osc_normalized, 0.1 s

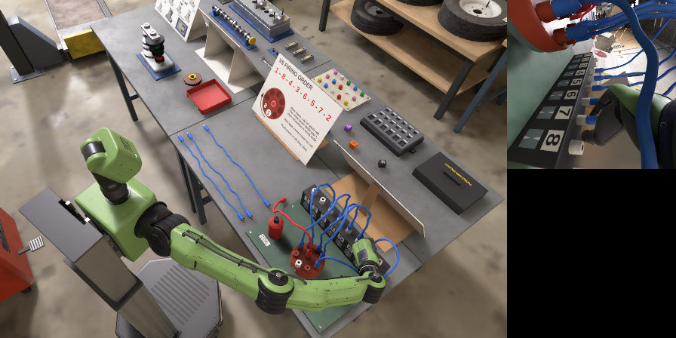R 481 -654 961, 67 -26 -69, 46 88 12, 16, tips 15 26 125, 15 70 126, 6 44 74, -10 40 67. Base. Camera -150 -642 2113, 46 36 -81, 61 -79 0

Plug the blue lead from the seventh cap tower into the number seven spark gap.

[0.004, 0.003, 0.000, 0.000, 0.000, 0.000, 0.73, 0.000, 0.000, 0.000, 0.005, -0.007, -0.006, 0.000, 0.000, 0.000, -0.006, -0.002, -0.006, 0.000, 0.000, 0.000]
